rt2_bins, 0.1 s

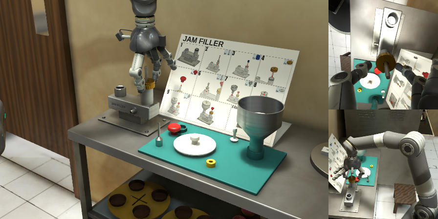R 602 51 165, 2 1 -100, 75 66 3, 62, tips 0 -43 175, 30 125 157, 0 42 178, -30 124 157. Base. Camera 261 -991 562, 32 85 -41, 93 -36 -1

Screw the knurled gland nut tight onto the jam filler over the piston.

0 127 130 128 128 128 127 156 128 129 129 128 128 128 128 126 128 128 128 128 128 128 128
